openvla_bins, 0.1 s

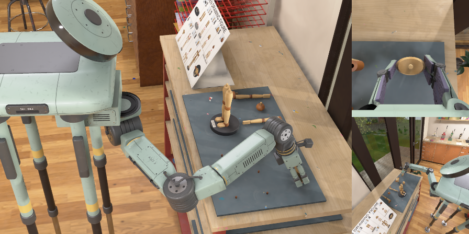R 423 195 1667, 42 63 65, 17 65 -74, 63. Base. Camera 1293, 1 -75 -66

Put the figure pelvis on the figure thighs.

125 117 124 128 128 128 111 128 128 128
